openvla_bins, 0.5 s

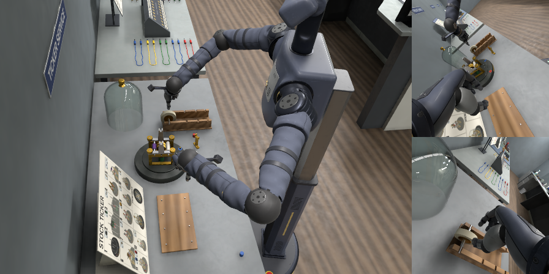R -189 -165 1823, -8 71 70, -17 -70 69, 19, tips 15 23 125, 16 71 125, 6 43 74, -10 40 66, -22 39 60. L -71 139 1380, -8 71 70, 16 70 -69, 15, tips 15 -25 124, 15 -68 126, 6 -43 74, -10 -40 66, -21 -39 60. Base. Camera 1311, 8 -71 -70

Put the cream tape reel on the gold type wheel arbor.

127 151 151 128 128 128 51 128 128 128 128 128 128 128 128 128 128 128 128 128 128 128 128 128 128 128 128 128 40 128 128 128 128 128 128 128 128 128 128 128 128 128 128 128 128 128 128
